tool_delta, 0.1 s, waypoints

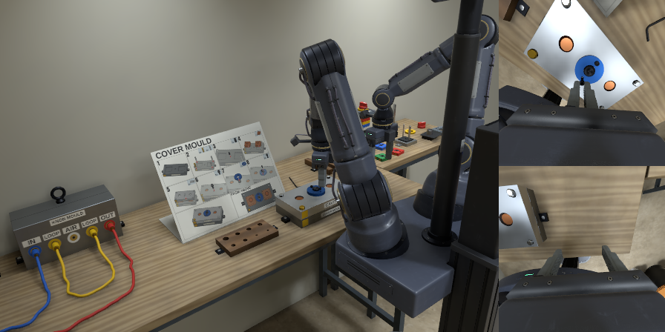R 413 598 1316, 0 100 0, 84 0 55, 77. L 196 623 1217, 0 100 0, 32 0 95, 8. Base. Camera 732, -3 41 91, 100 7 0

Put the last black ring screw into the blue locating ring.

R500499500500500499500 L500499503500500501493 B500500500
